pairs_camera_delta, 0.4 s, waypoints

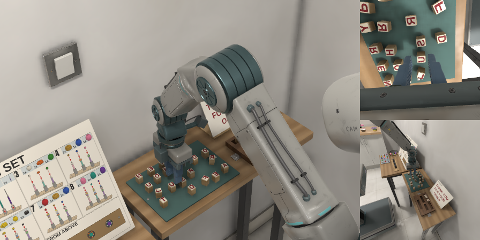R -16 143 1385, 3 76 64, 58 51 -64, 27. Base. Camera 1056, -3 -76 -64

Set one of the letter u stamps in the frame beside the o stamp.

position x=-9 y=+13 z=-1 rotation rx=-0.1 ry=+0.5 rz=+0.6 | base forward=+0 left=+0 turn_left=+0.0
